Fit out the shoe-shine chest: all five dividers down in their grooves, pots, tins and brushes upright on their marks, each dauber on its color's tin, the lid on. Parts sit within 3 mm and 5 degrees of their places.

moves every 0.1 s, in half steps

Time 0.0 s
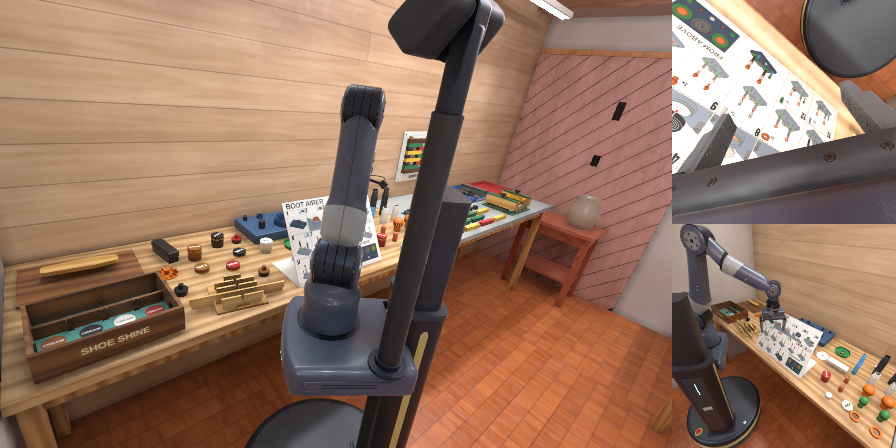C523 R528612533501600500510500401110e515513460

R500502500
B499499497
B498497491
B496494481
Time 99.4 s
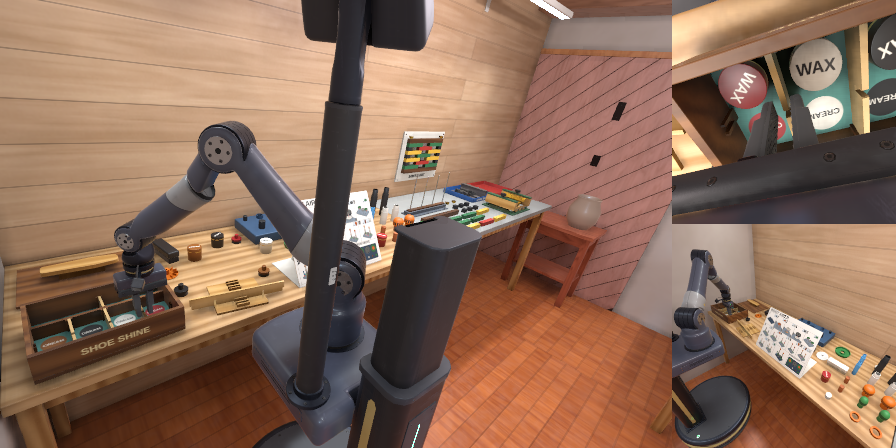C523 R388658440499600501426500433016e446538432

R508416504500496498506
R525432515500482498500
R542456531500468500500
R556476539500462500500
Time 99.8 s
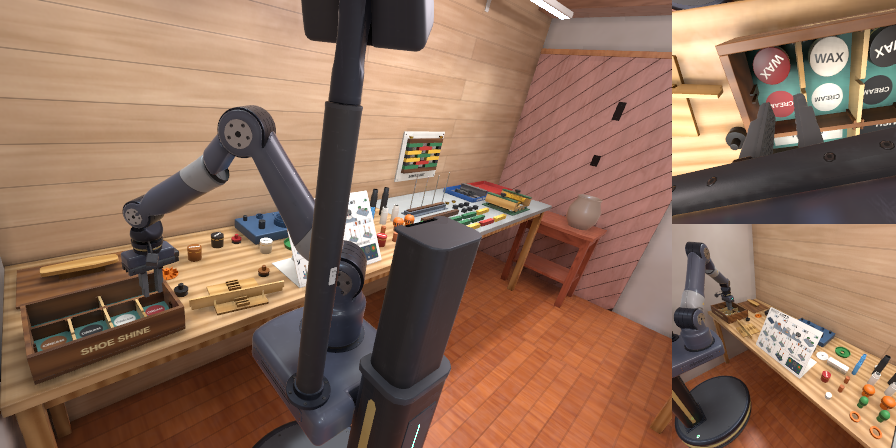C523 R394642445499600501437500422022e456529432

R560490544500464500500
R563498546500462500500
R563500546500462500500
R564500544500464498500
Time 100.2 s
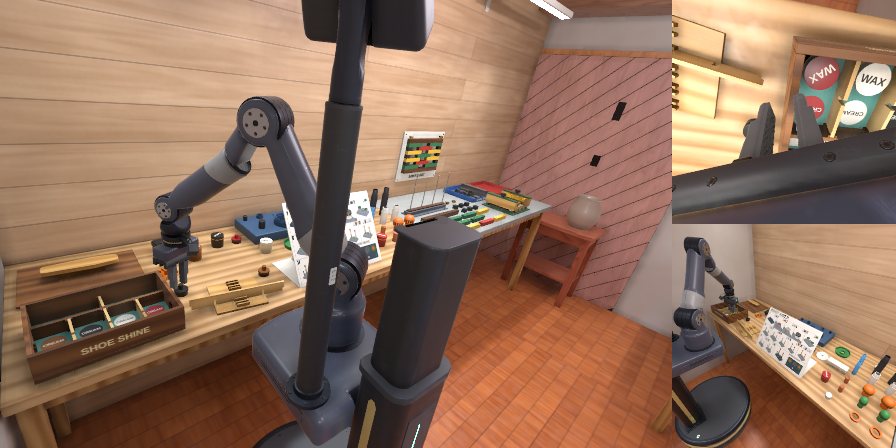C523 R406642453499600501459500409022e464524437

R562502544500464498500
R562502544500462500500
R564502544500462500500
R564500544500462500500
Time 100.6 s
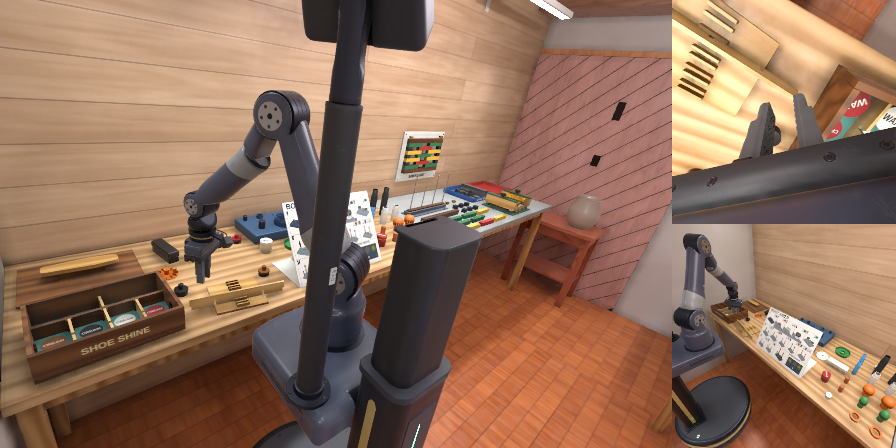C523 R422642463499600500489500401022e472520440

R562502544502464500500
R562502544502464500500
R563502546500462498500
R563504546500462498500
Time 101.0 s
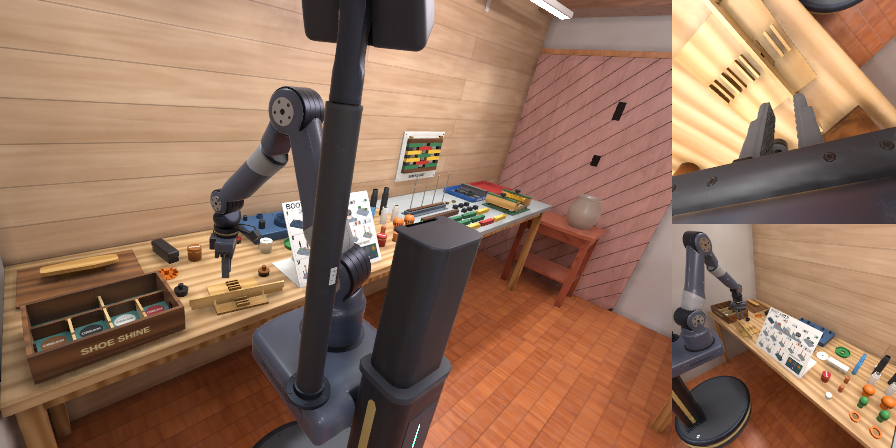C523 R435642473499600500517500401022e479518444

R562510544502462500500
R560522542502462500500
R550534535500464500500
R535544524500468498500
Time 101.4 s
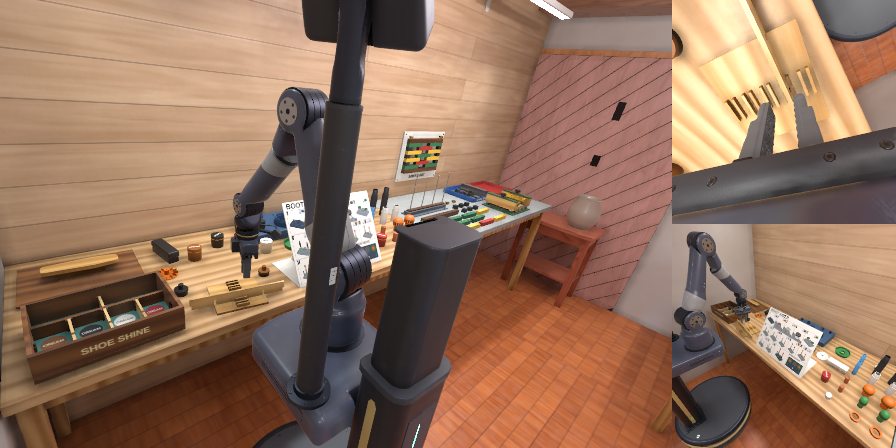C523 R447647481499600500543500410022e482518449

R521544513502474498500
R508528504502486500500
R502510500500496500500
R500502500
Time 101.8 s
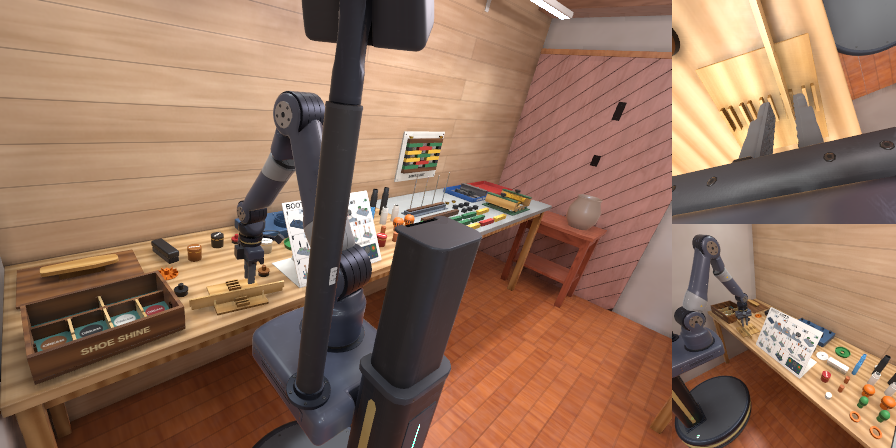C523 R448652482500600500551500414022e480520453

hold
R498506500
R492526496
R486546491
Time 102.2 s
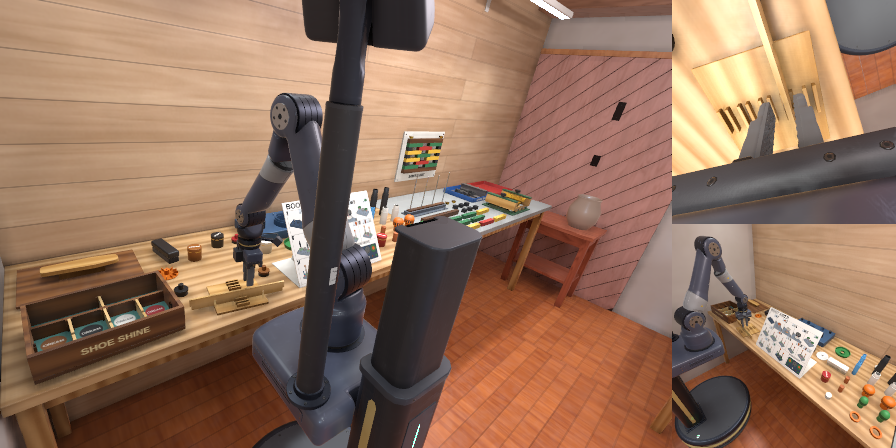C523 R448654482500600500551500414022e478522455

R490550493
R498542498
R502526500
R500512500
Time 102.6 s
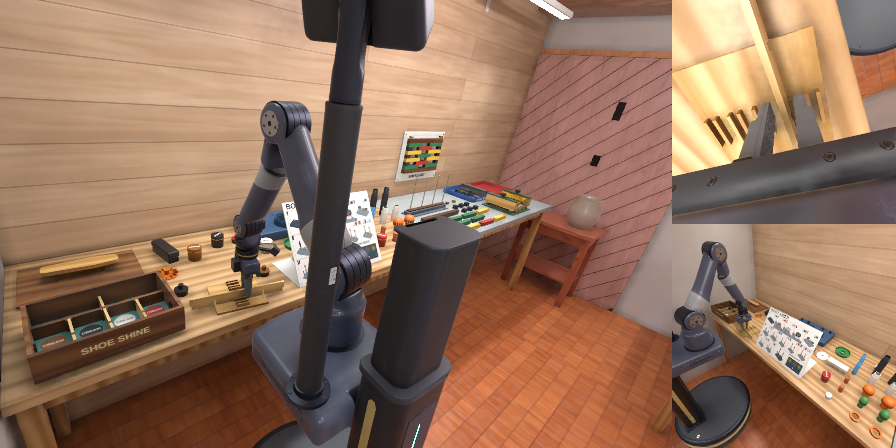C523 R446662481500600500551500414022e472527459

R500504500
hold
R502502500500500500478
hold
hold
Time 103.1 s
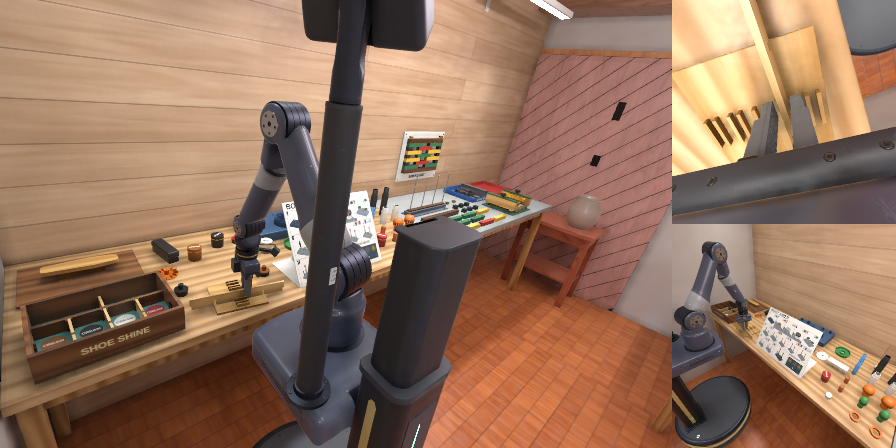C523 R446662481500600500551500414012e471527459

hold
hold
hold
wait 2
R500488498
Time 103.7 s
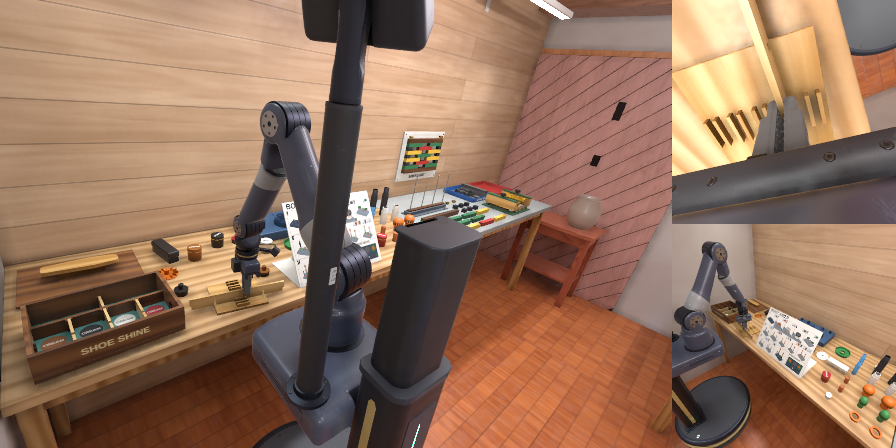C523 R446662481500600500551500414005e471527459

R500472498
R502454500
R500438500
R498416500
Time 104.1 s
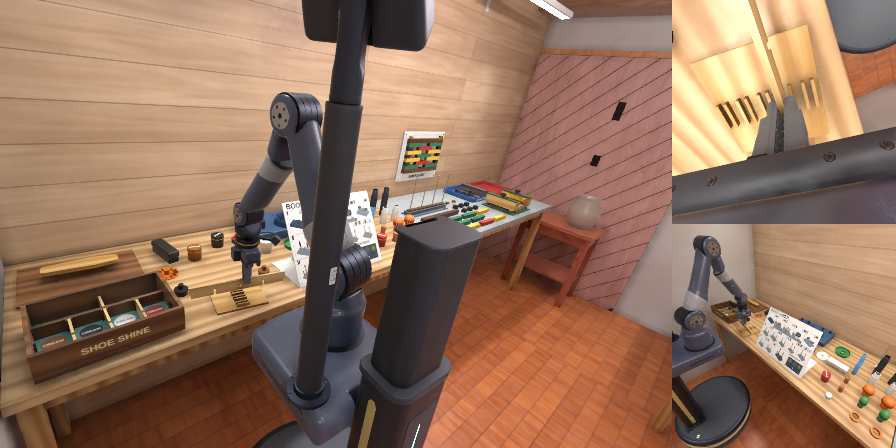C523 R446650481500600500551500414005e478521453

R490408493500498500500
R463432474500492500500
R433464452500488500500
R415490441498486500500
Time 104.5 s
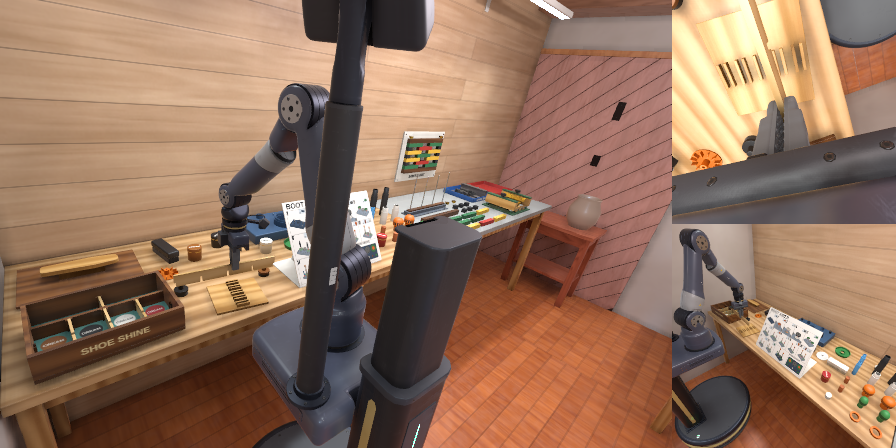C523 R438638476500600501555501416005e484516444

R413502439498486500500
R411506439500486502500
R411506439500486502500
R413506439498486502500
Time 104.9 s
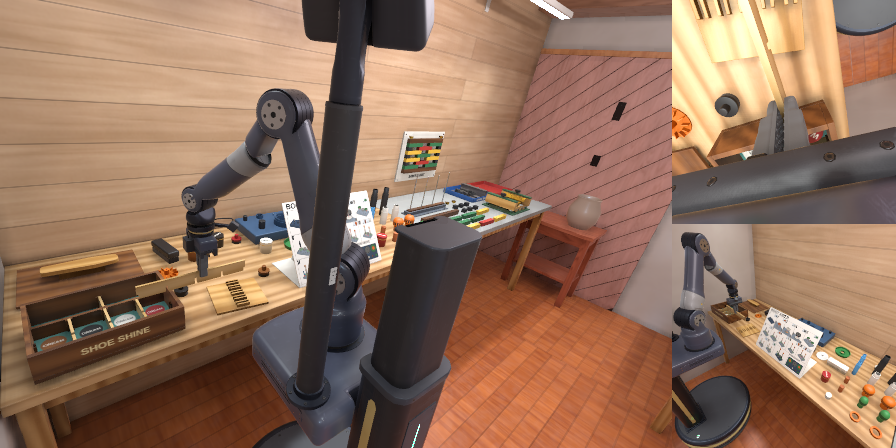C523 R417638461500600501564501423005e473519440

R413508439498486500500
R413506441500486500500
R413506439500486502500
R413506439500486502500
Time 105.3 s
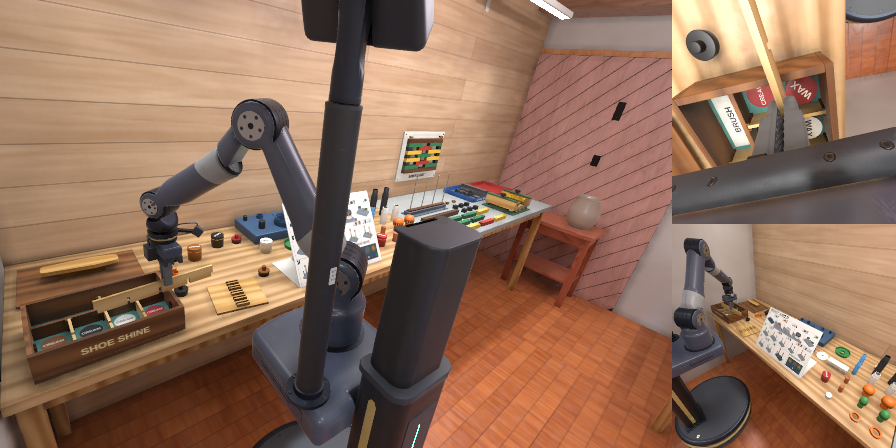C523 R398639448500600501572501431005e462525435

R413506439498486502500
R413506439498486502500
R417506443500486502500
R435504454500488500500
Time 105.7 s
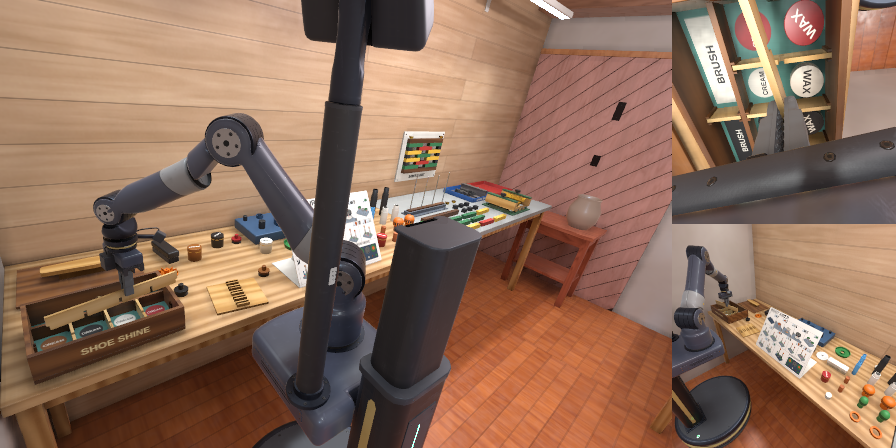C523 R379640436500600500579501438005e450534429

R456502469500492500500
R477502485
hold
R502502500
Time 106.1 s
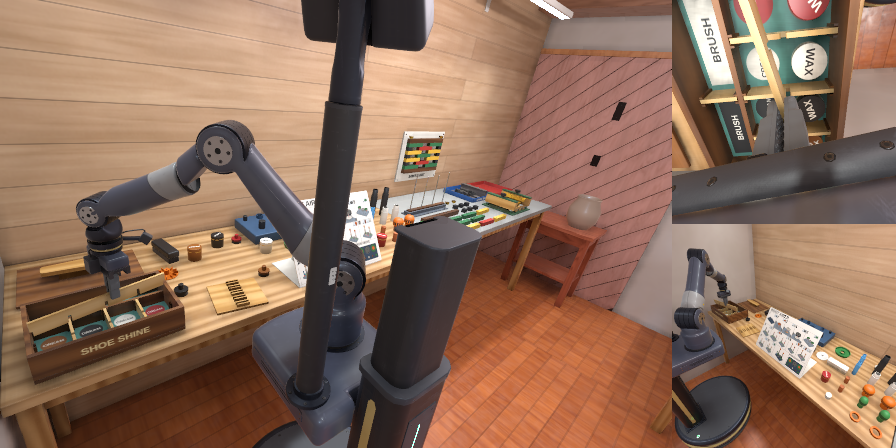C523 R375640433500600500580501440005e446537427

hold
R502504500
R502522502
R504542502
R502546502500502502500
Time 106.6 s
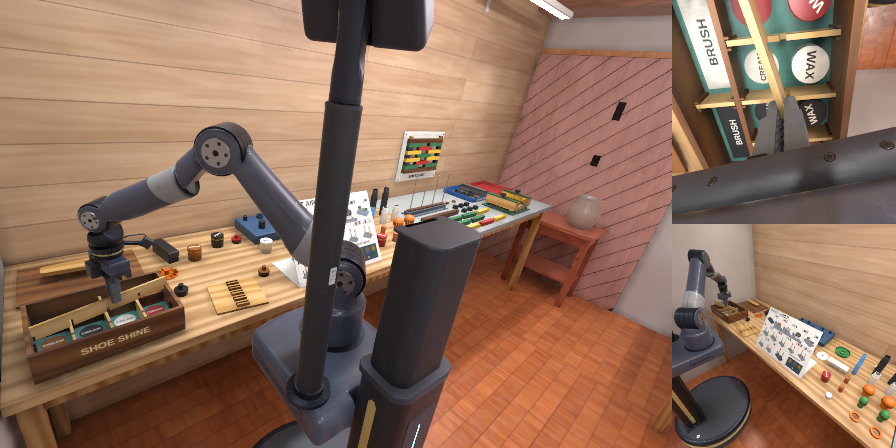C523 R375645433500600500580500440005e445539428

R502536500500504502500
R504522500500512500500
R504512500500520500500
R504508500500524500500
